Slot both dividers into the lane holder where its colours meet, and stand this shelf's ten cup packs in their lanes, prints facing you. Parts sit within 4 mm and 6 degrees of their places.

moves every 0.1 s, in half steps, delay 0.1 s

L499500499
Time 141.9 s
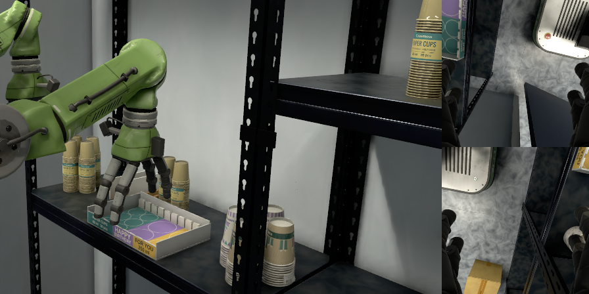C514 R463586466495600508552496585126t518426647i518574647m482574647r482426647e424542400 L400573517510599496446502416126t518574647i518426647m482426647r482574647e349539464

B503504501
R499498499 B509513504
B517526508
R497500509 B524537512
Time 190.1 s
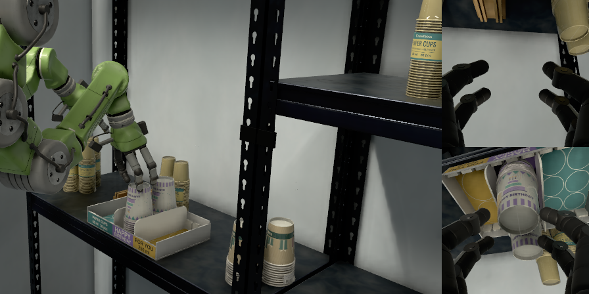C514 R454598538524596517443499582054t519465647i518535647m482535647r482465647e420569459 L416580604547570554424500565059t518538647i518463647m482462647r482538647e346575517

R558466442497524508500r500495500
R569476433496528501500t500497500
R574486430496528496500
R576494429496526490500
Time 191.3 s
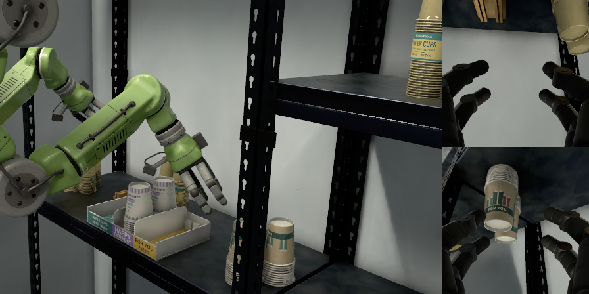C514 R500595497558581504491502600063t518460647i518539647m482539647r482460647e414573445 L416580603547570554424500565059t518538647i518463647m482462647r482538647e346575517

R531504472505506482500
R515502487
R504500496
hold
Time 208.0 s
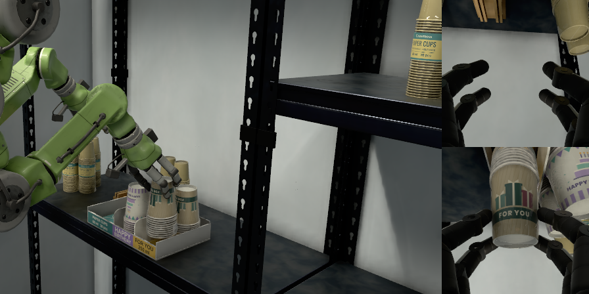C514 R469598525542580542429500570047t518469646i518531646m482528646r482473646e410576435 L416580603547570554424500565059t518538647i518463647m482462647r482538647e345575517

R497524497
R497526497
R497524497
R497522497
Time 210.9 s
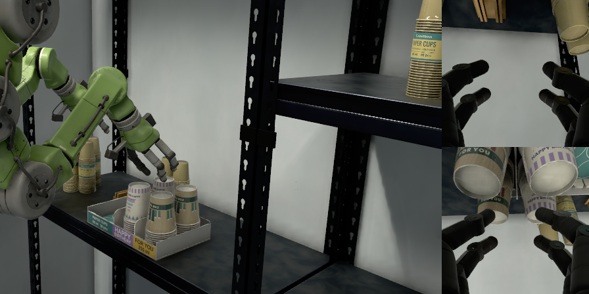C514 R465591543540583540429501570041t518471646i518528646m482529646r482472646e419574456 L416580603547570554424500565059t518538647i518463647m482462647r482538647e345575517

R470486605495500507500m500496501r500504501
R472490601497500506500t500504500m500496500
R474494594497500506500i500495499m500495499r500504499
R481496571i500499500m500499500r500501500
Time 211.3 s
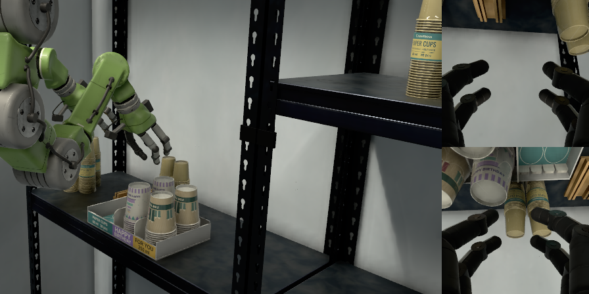C514 R459589563537586536429500571034t518475646i518525646m482525647r482475647e422570473 L416580604547570554424500565059t518538647i518463647m482462647r482538647e345575517

R488498546500498503500t500502500i500497499m500496499r500504499
R493500519t500500501i500501501m500501501r500499501
hold
R500498497
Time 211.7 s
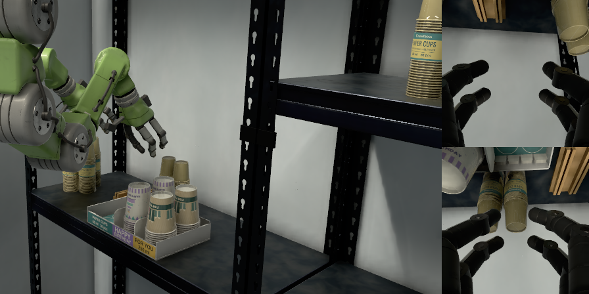C514 R456588574535587535429500570030t518477646i518522646m482522646r482478646e423566483 L416580604547570554424500565059t518538647i518463647m482462647r482538647e345575517

hold
hold
hold
R500500497
hold
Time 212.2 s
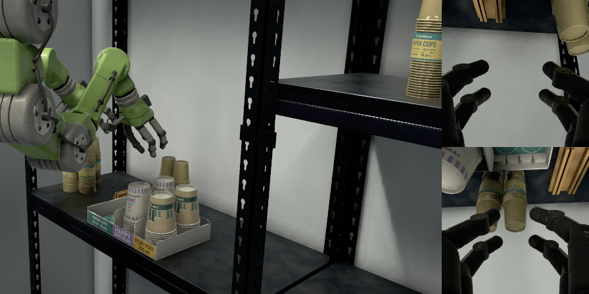C514 R456588574535587536429500570032t518476647i518524647m482524647r482476647e423566483 L416580604547570554424500565059t518538647i518463647m482462647r482538647e345575517

R500500497
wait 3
R508502506496500504500
R516506515490500509500
R527510527484500515500
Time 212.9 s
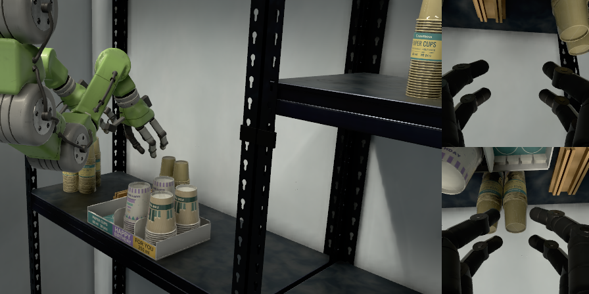C514 R457589575533588534429500570032t518476647i518524647m482524647r482476647e424565486 L416580603547570554424500565059t518538647i518463647m482462647r482538647e345575517

R534512534481500520500
R538514536479500522500
R535514533481500520500
R526522523486500515500
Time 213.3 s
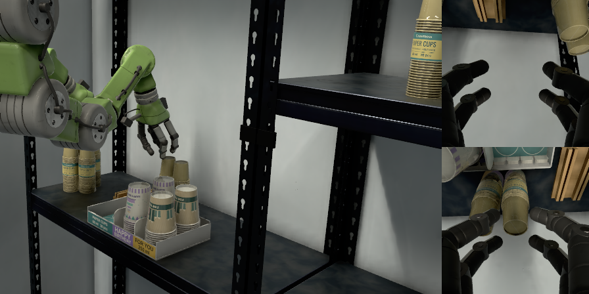C514 R464593582520596519429500570032t518476647i518524647m482524647r482476647e432554501 L416580604547570554424500565059t518538647i518463647m482462647r482538647e345575517

R515528514494500508500
R506530503
R501522499
R500512497
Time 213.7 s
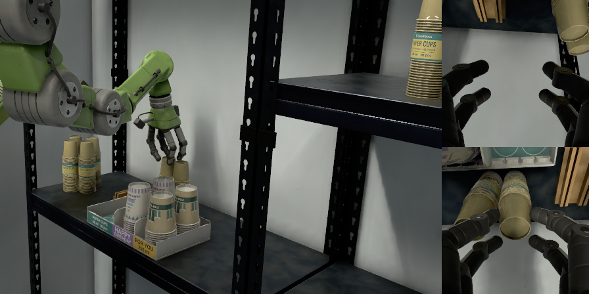C514 R467598585514598514429500570032t518476647i518524647m482524647r482476647e435552504 L416580604547570554424500565059t518538647i518463647m482462647r482538647e345575517

hold
hold
Rt500504500i500496500m500496500r500504500
Rt500506500i500494500m500494500r500506500
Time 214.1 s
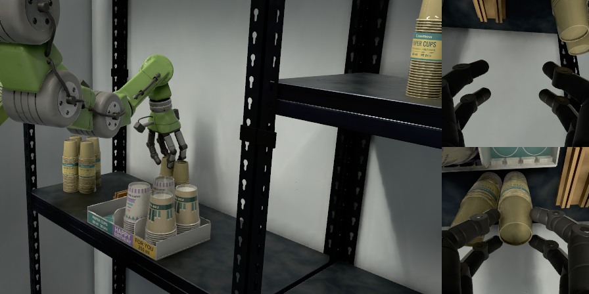C514 R467600585515598515429500570030t518477647i518523647m482523647r482477647e435553504 L416580604547570554424500565059t518538647i518463647m482462647r482538647e345575517

Rt500506500i500494500m500494500r500506500
Rt500506500i500494500m500494500r500506500
Rt500502499i500498499m500498499r500502499
Rt500505497i500492497m500492497r500507497
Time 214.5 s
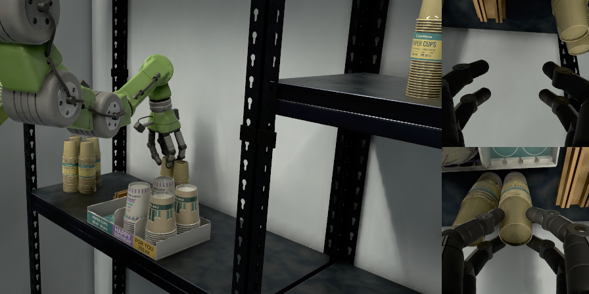C514 R467600585515598515429500570022t518481648i518520648m482519648r482481648e435553504 L416580604547570554424500565059t518538647i518463647m482462647r482538647e345575517

Rt500506497i500491496m500491496r500508497
Ri500492497m500492497
Rt500505499i500494498m500494498r500506498
Rt500504499r500505498
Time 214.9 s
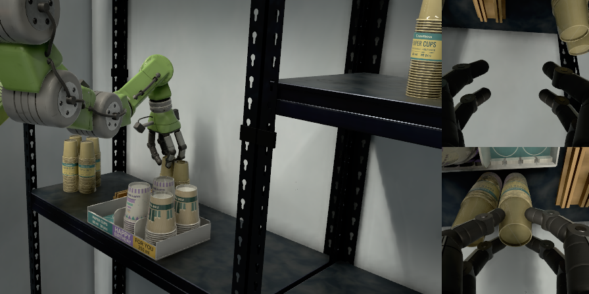C514 R467600585515598515429500570021t518482646i518518647m482518646r482482647e435553504 L416580604547570554424500565059t518538647i518463647m482462647r482538647e345575517

hold
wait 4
R499496499
hold
hold
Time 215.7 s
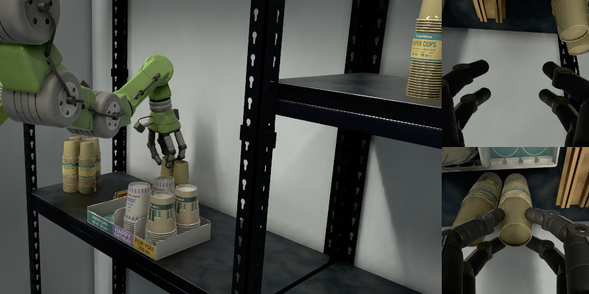C514 R467600585515598515429500570021t519482647i518518647m482518646r482482646e435553504 L416580604547570554424500565059t518538647i518463647m482462647r482538647e345575517

hold
R499482499
R496464498
R490442501500502500500
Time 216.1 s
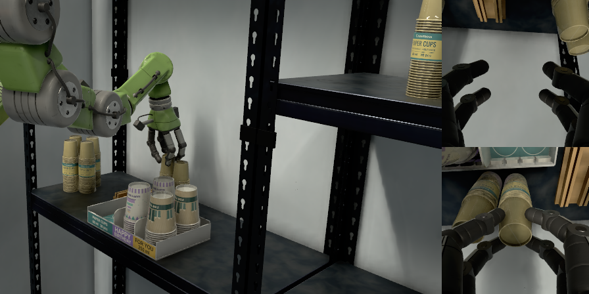C514 R467597586515598515429500570021t519482647i518518647m482518646r482482646e435553504 L416580604547570554424500565059t518538647i518463647m482462647r482538647e345575517

R480428499
R468422494499504501500
R456430484499506501500
R442448471499506501500t500505498r500507498
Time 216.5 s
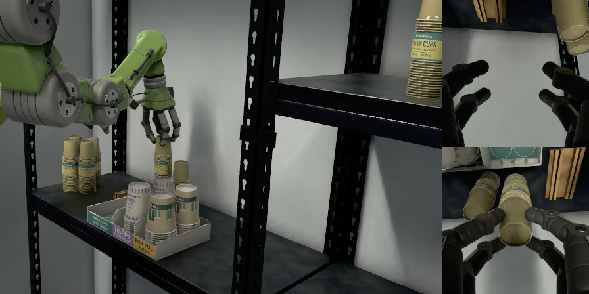C514 R460581584514598514431499573021t519482647i518518647m482518646r482482646e432546505 L416580604547570554424500565059t518538647i518463647m482462647r482538647e345575517

R433470461499506501500t500506498i500493498m500493498
R431490457499506501500
R437504457496506501500
R452510465
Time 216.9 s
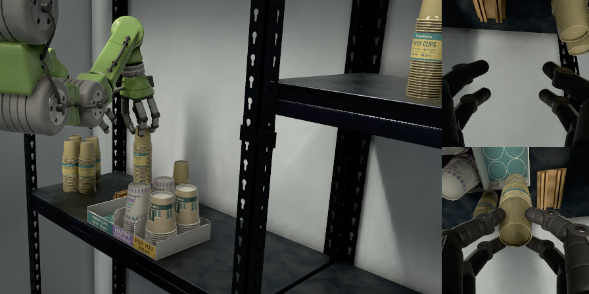C514 R448577577515598514434499575020t519482646i518518647m482518646r482482646e427548501 L416580604547570554424500565059t518538647i518463647m482462647r482538647e345575517

R469510477499502501500
R485508486t499504499m501494498
Ri501494498r501506498
hold
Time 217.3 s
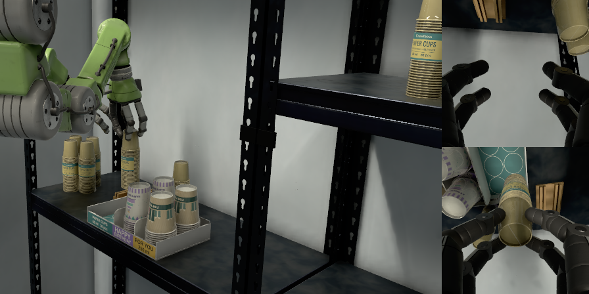C514 R442579573514598513435500576021t518482647i518518647m482518646r482482646e423550496 L416580604547570554424500565059t518538647i518463647m482462647r482538647e345575517

Rm501495499r501505499
R500500500r501505499
R504514504
R510530508499498499500
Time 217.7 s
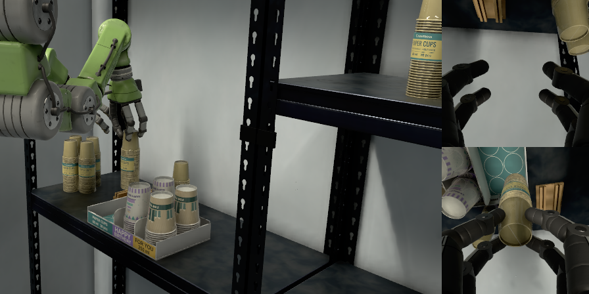C514 R442580574514598512435500576021t518482647i518518647m482519647r482482647e424551497 L416580604547570554424500565059t518538647i518463647m482462647r482538647e345575517

R514540509
R511546509
R507548507500500500500
R504546504i501494498m501493498r501506498
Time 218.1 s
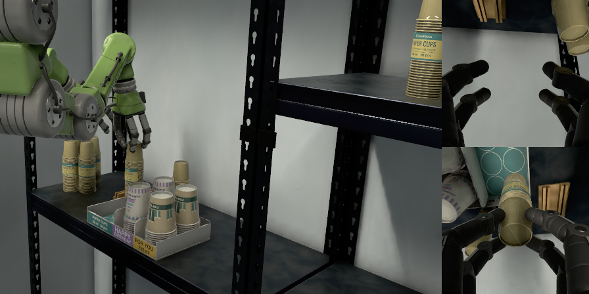C514 R445589576514598511434501576021t518482647i518518647m482519647r482482647e424554498 L416580604547570554424500565059t518538647i518463647m482462647r482538647e345575517

R504536504i501493498m501493498r501507498
R504528504t500505498i501493498
R506522503i501494498m501494498r501506498
R504518502t500504498i501495498m501494498r501505498
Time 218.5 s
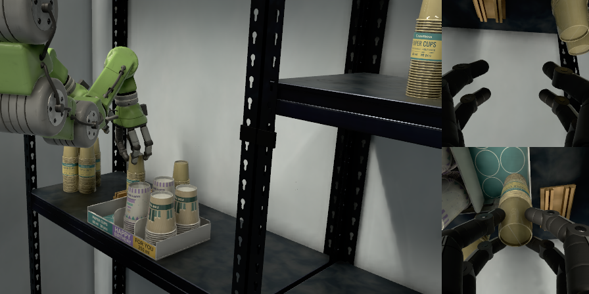C514 R446597577514598511435501576020t518482647i518518647m482518647r482482647e425558498 L416580604547570554424500565059t518538647i518463647m482462647r482538647e345575517

R503508500t500504499i501495498m501494498r501506498
Ri501494498m501494498r501506498
hold
hold
